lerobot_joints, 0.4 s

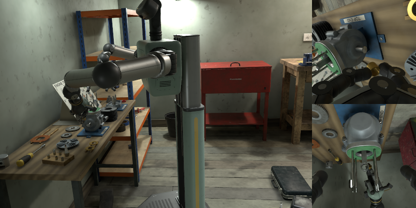R joints 135 106 -120 136 -68 27 -26, 374 -274 225, 24 67 -70, -94 34 0, 99, tips 0 -59 145, 23 100 132, 0 57 147, -23 103 129. L joints 92 45 -101 113 -44 22 35, 454 14 152, -16 -67 -72, 57 53 -62, 9, tips 0 29 152, 23 39 43, 0 2 138, -23 40 39. Torso joints 686. Base. Camera 378 1495 596, -19 -94 -27, -98 21 -5
{"right_j1.pos": 135.3, "right_j2.pos": 105.8, "right_j3.pos": -120.0, "right_j4.pos": 136.0, "right_j5.pos": -67.9, "right_j6.pos": 27.3, "right_j7.pos": -26.4, "right_grip.pos": 78, "right_thumb_x.pos": 0.0, "right_thumb_y.pos": -59.4, "right_thumb_z.pos": 145.1, "right_index_x.pos": 23.0, "right_index_y.pos": 99.6, "right_index_z.pos": 131.8, "right_middle_x.pos": 0.0, "right_middle_y.pos": 57.2, "right_middle_z.pos": 147.1, "right_ring_x.pos": -23.0, "right_ring_y.pos": 102.6, "right_ring_z.pos": 128.9, "left_j1.pos": 92.4, "left_j2.pos": 45.2, "left_j3.pos": -100.6, "left_j4.pos": 112.8, "left_j5.pos": -43.7, "left_j6.pos": 22.4, "left_j7.pos": 35.1, "left_grip.pos": 7, "left_thumb_x.pos": 0.0, "left_thumb_y.pos": 29.1, "left_thumb_z.pos": 151.5, "left_index_x.pos": 23.0, "left_index_y.pos": 39.4, "left_index_z.pos": 42.7, "left_middle_x.pos": 0.0, "left_middle_y.pos": 2.4, "left_middle_z.pos": 137.6, "left_ring_x.pos": -23.0, "left_ring_y.pos": 39.9, "left_ring_z.pos": 39.5, "t1.pos": 686.2, "forward.pos": 0.0, "left.pos": 0.0, "turn_left.pos": 0.0}

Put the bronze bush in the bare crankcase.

{"right_j1.pos": 135.3, "right_j2.pos": 105.9, "right_j3.pos": -120.0, "right_j4.pos": 136.0, "right_j5.pos": -67.9, "right_j6.pos": 27.3, "right_j7.pos": -26.5, "right_grip.pos": 79, "right_thumb_x.pos": 0.0, "right_thumb_y.pos": -59.8, "right_thumb_z.pos": 145.0, "right_index_x.pos": 23.0, "right_index_y.pos": 103.6, "right_index_z.pos": 127.9, "right_middle_x.pos": 0.0, "right_middle_y.pos": 57.5, "right_middle_z.pos": 147.1, "right_ring_x.pos": -23.0, "right_ring_y.pos": 102.7, "right_ring_z.pos": 128.8, "left_j1.pos": 82.8, "left_j2.pos": 40.0, "left_j3.pos": -93.1, "left_j4.pos": 104.7, "left_j5.pos": -35.9, "left_j6.pos": 33.4, "left_j7.pos": 50.3, "left_grip.pos": 0, "left_thumb_x.pos": 0.0, "left_thumb_y.pos": 22.2, "left_thumb_z.pos": 150.5, "left_index_x.pos": 23.0, "left_index_y.pos": 8.2, "left_index_z.pos": 21.8, "left_middle_x.pos": 0.0, "left_middle_y.pos": 7.7, "left_middle_z.pos": 134.4, "left_ring_x.pos": -23.0, "left_ring_y.pos": 6.2, "left_ring_z.pos": 19.5, "t1.pos": 686.6, "forward.pos": 0.0, "left.pos": 0.0, "turn_left.pos": 0.0}
